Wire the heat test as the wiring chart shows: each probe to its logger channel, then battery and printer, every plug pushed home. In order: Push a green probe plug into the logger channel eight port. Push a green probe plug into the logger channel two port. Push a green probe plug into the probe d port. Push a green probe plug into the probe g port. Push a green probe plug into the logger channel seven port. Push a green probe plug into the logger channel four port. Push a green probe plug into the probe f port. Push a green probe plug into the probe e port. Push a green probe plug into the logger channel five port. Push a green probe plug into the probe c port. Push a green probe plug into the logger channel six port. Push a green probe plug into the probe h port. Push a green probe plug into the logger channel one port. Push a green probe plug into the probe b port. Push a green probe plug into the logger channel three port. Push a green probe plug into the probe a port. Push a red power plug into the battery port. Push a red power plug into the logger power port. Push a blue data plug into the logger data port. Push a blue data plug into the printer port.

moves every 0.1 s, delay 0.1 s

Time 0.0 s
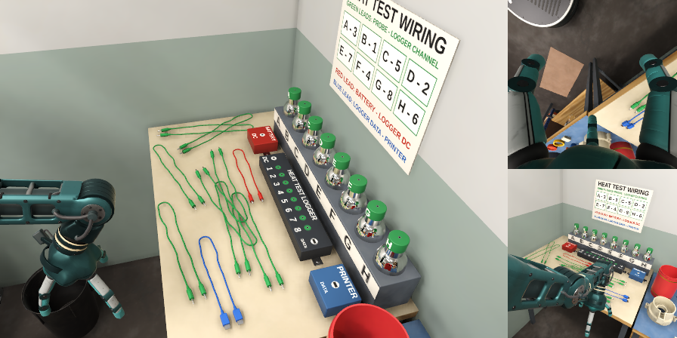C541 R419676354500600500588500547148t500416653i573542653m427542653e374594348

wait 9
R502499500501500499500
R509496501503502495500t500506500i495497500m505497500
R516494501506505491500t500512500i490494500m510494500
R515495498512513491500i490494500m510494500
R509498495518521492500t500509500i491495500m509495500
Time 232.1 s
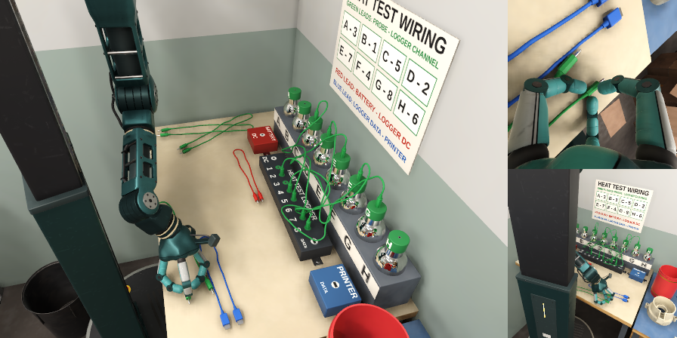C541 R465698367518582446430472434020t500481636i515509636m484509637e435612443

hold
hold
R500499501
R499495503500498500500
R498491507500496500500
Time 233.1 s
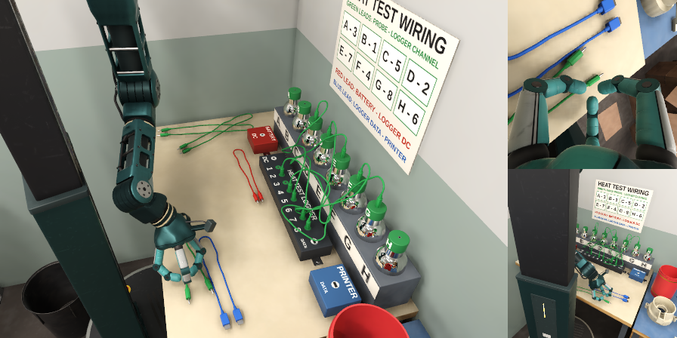C541 R464691372524582448437472427020t500481636i515509636m484509637e435611449

R499498502
hold
hold
R501505495500505500500
R503509490500510500500
R503511489500512500500
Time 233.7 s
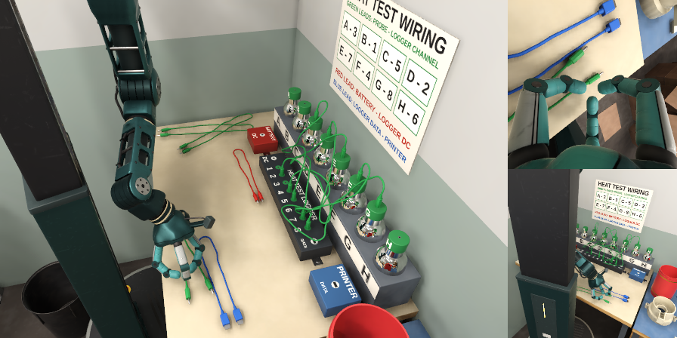C541 R464692371521582447434472430020t500481636i515509636m484509637e434611448

R503511491500511500500
R502511494500507500500
R500511498
R500509500
R500507500
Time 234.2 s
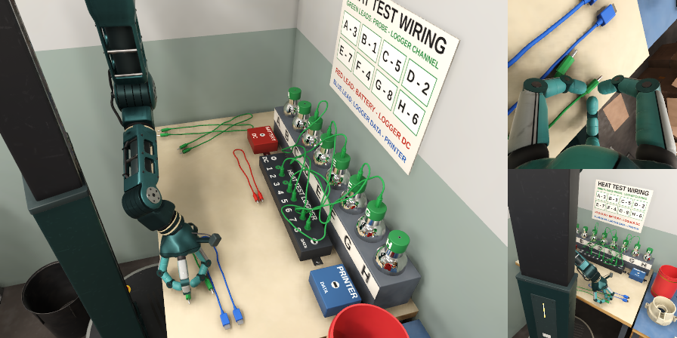C541 R465698368514582445426472439020t500481636i515509636m484509637e434612445

R500504500
hold
hold
Rt500500501
Rt500505500i496498500m504498500
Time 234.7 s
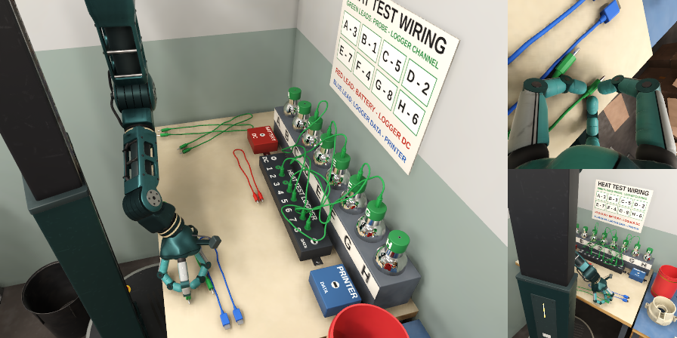C541 R465699368514582445426471439019t500481636i515509636m485509636e434612444

hold
Rt500505500
Rt500504500i496498500m504498500
Rt500504500i496498500
Rt500504500i496498500m504498500
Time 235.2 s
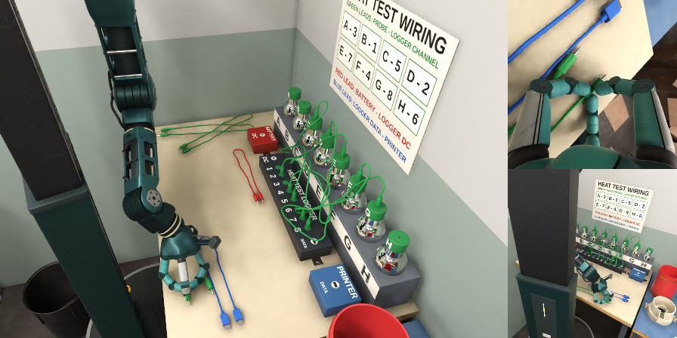C541 R465699368514582445426471439008t500488637i511506636m489506636e434612444

Rt500500499i499500499m501500499
Rt500502498i497498498m504498497
Rt500502497i497498497m505497496
Rt500504498i496498498
Rt500504497m506496496
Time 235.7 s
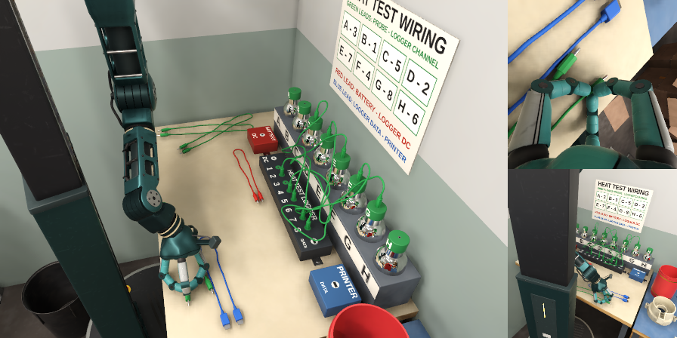C541 R465699368514582445426471439006t500488636i508505634m490506636e434612444

Rt500505497
Ri497499499m507496495
R501500500t500506496m508495494
R501497500t500507495i497498499m509494493
R501494500m509494492
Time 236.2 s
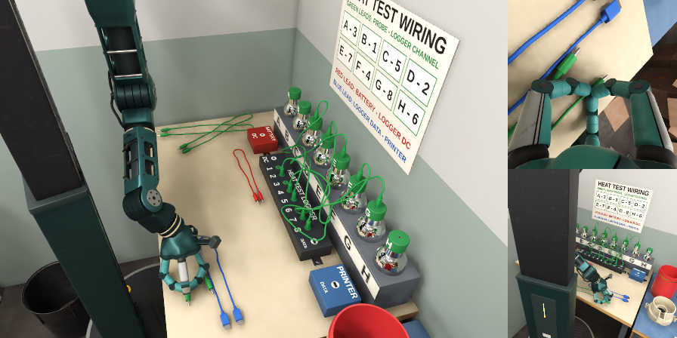C541 R465698368514582445426472439002t500489636i506503633m491505636e434612445

R500491500t500507495i494496496m510494493
R500489500t500508495i494496496m510494492
R500488500m511494492
R500486500t500509494i493496495m512493491
R500485500t500510493i492495494m513493490
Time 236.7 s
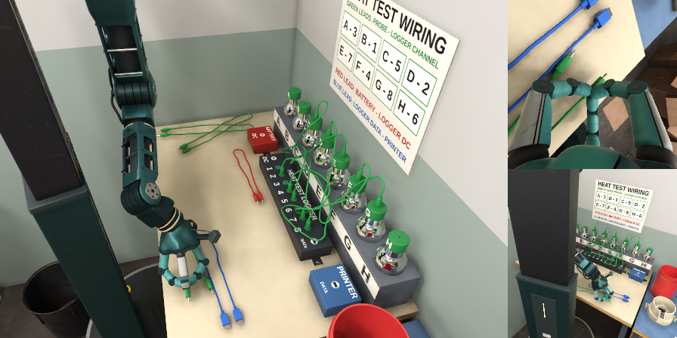C541 R465693368514582445426472439002t500490636i505503633m491505636e433611448

R500488500
R500494500t500511493i491495493m514492489
Rt500511492i490494492m515491488
hold
Rt500513491i489493491m516491486
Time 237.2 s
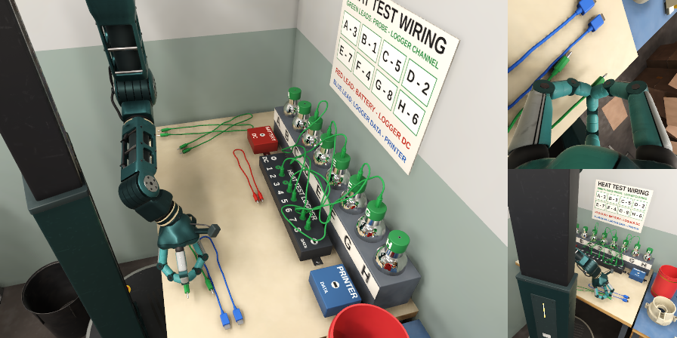C541 R465689368514582445426472439001t500490637i505503634m491505637e433611449

R501495501498497501500t500513490i488493490m517490485
R503486502497493504500
R506482503494487507500t500514489i487492488m518489483
R509485504491481510500
R512490506489476513500t500515488i486492487m520489482
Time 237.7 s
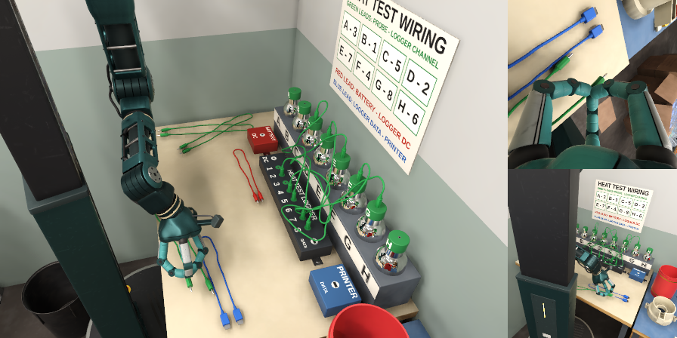C541 R467683369517578440441459430001t500490637i505503634m491505637e430610452

R514492507488472514500t500516487i485491486m520488481
R515494507487471514500
R516496508487470515500t500517487i484491485m521488480
R516496509487470514500t500517486i483490484m522487479
R516495510487470514500t500518485i483490483m522487478
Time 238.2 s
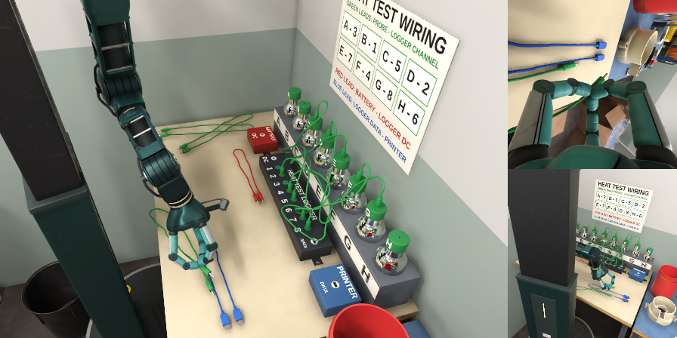C541 R476680373532569435497433426000t500490637i504503634m491505637e422609450

R516495510487470514500i482490482m523487477
R516495510487470513500t500519484m524486476
R517496510487470513500i481489481
R518497511486471513500i481489480m524486475
R519498511486471512500t500520483i480489479m525486474
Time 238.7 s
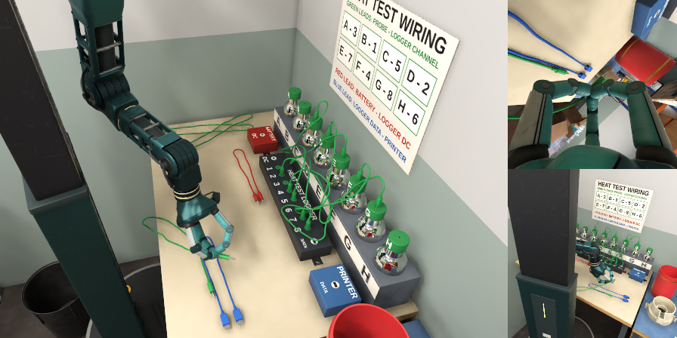C541 R485677379550564442550423459000t500490637i504503634m491505638e415609445

R519499512486471511500t500521482i480488478m526485472
R521501513486471511500i479488477
R521502515487471511500t500520483i480489479m525486474
R521503515487471510500t500521482i479488478m526485472
R521503516486471510500i480488478m525485473
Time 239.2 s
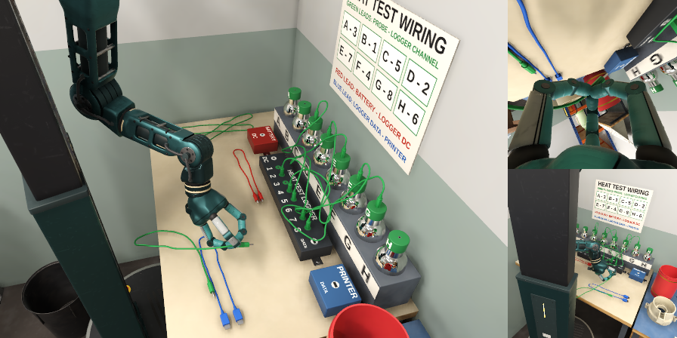C541 R497678387566562458573433513000t500490638i504503634m491505638e413610437

R521503518485471509500t500518486i483490484m522487479
R519502519485471509500t500519485i482490482m523487477
R518500519484472508500t500517487i484491485m521488480
R517499519483472508500t500517486
R516497519482472507500
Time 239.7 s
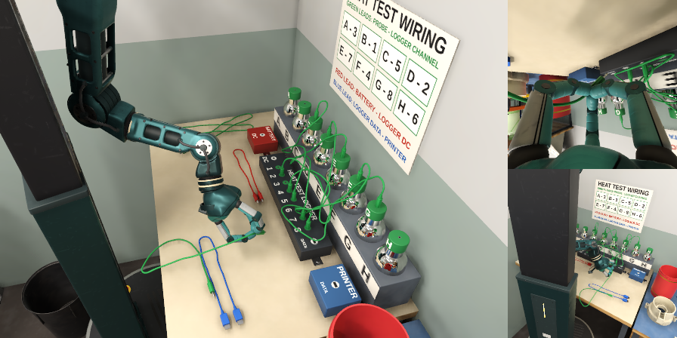C541 R507678398573564477560457568000t500490638i505503635m491505638e414611431

R515495519481472507500
R514492519480473506500
R513491520479474504500m521488479
R513490520478474503500
R514489521478475503500
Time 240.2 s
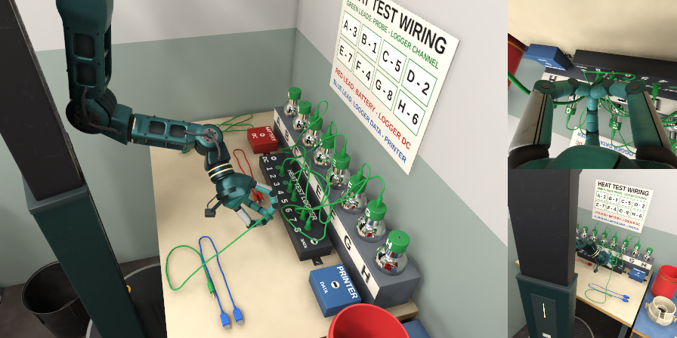C541 R515674409575566489519495598000t500490638i505503635m491505638e415611425

R516489521478476502500
R518491522478477501500
R521497522480480501500t500518485i483490483m522487478
R524504521484485500500t500517486i484491484m521488479
R524511517490490500500
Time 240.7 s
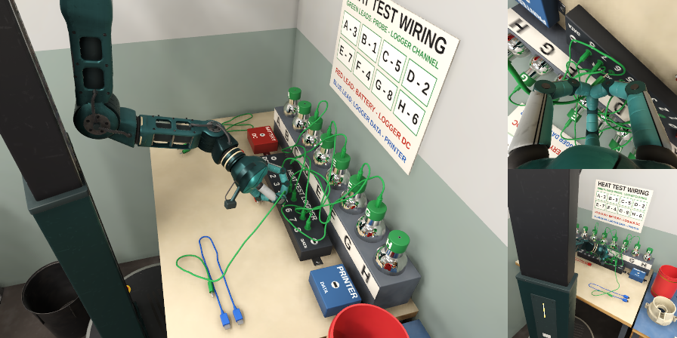C541 R527672422576564494479534592000t500490638i505503635m491505638e421612423

R520517511495494500500
R513515505
R505508501
hold
hold
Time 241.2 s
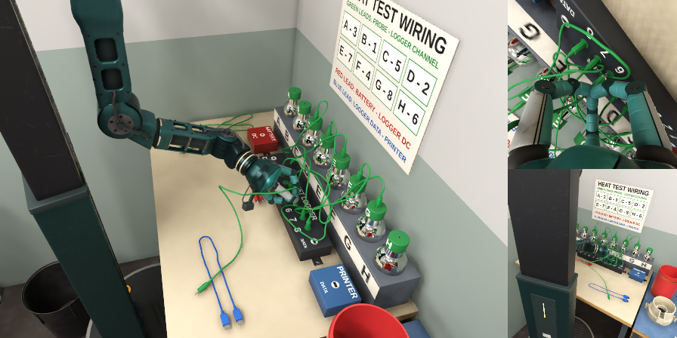C541 R531677424576564495476536590000t500490638i505503635m491505638e429613425

R500499500
hold
hold
hold
hold
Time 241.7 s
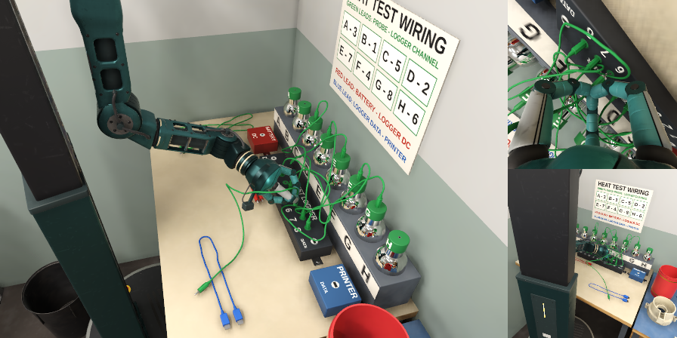C541 R532677424576564495476536590000t500490638i505503635m491505638e429613425

hold
hold
hold
hold
hold
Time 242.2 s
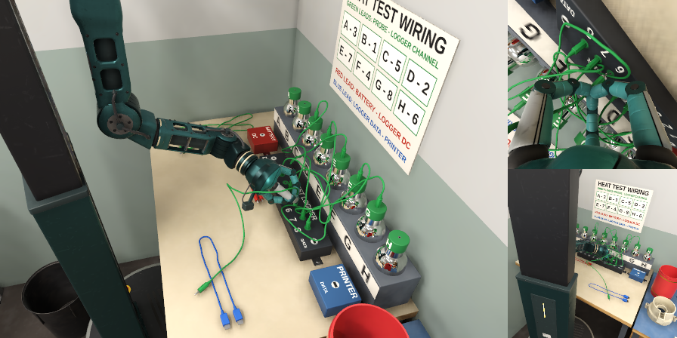C541 R532677424576564495476536590000t500490638i505503635m491505638e429613425

hold
hold
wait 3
R500505501499500500500
R500508503
R504506505499500499500
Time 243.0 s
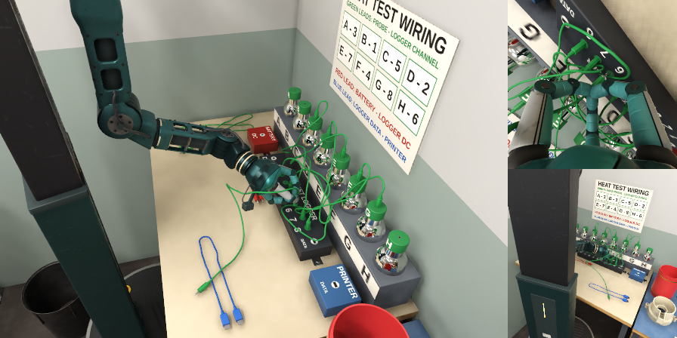C541 R531679424576564494476537590000t500490638i505503635m491505638e430613426

R508502506
R510500506
R509500505
R509500506
R510500506
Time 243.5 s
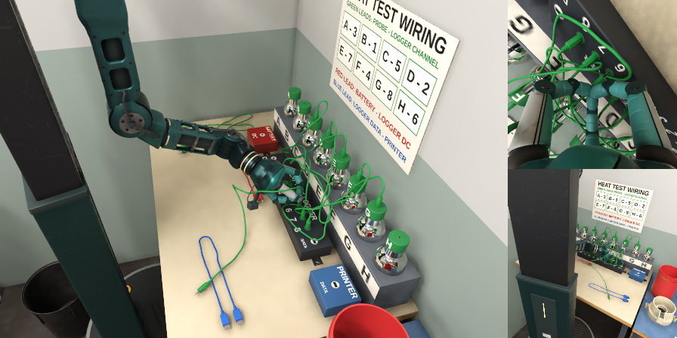C541 R536680427577563494476538590000t500490638i505503635m491505638e436614428

R510500506
R509500506
R505500504
hold
hold
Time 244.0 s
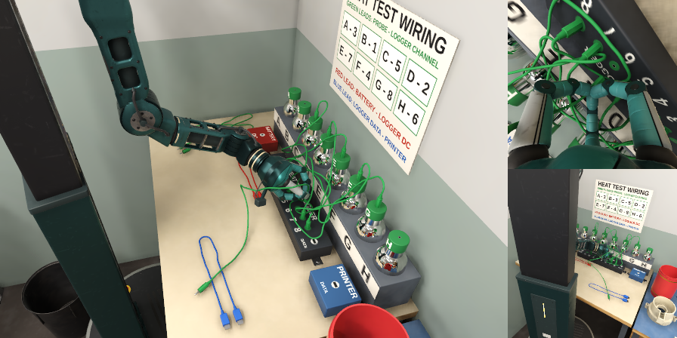C541 R540680430577564494476538590000t500490638i505503635m491505638e439614429

R500500500
hold
R499500499
R493499496
R486499492
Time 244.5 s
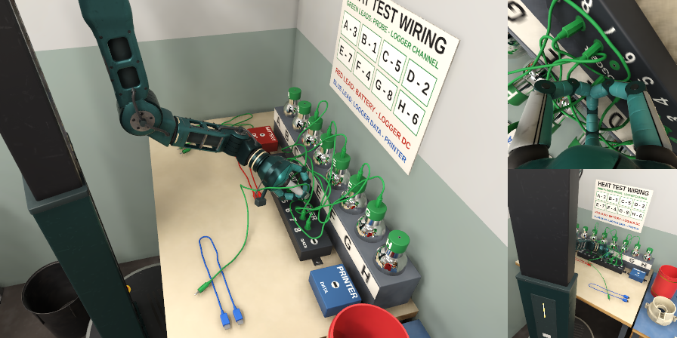C541 R538679429577563494476538590000t500490638i505503635m491505638e438614428

R486498492
R491496495
R496497498
hold
hold
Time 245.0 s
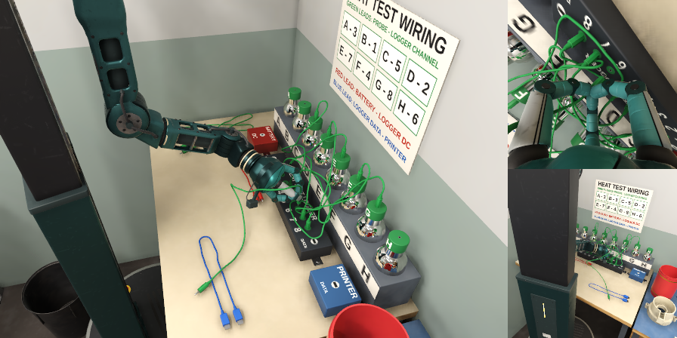C541 R534678427577564494476538590000t500490638i505503635m491505638e433613427

hold
hold
R499501500
R500504501
R500506501
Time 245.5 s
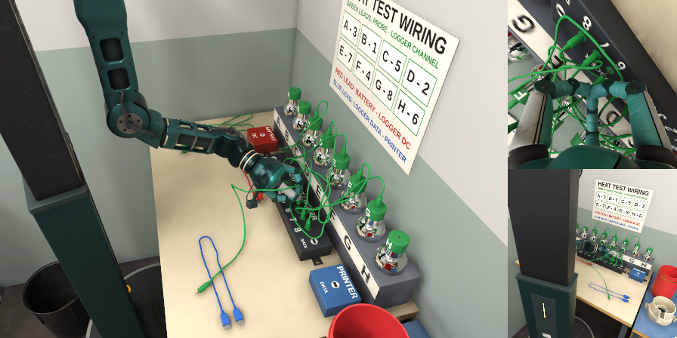C541 R534679427577563494476538590000t500490638i505503635m491505638e433614427

R500507500
R500508500
R500506500
Rt500518485i483490483m522487478
R499503500500500501500t500520483i481489480m524486474
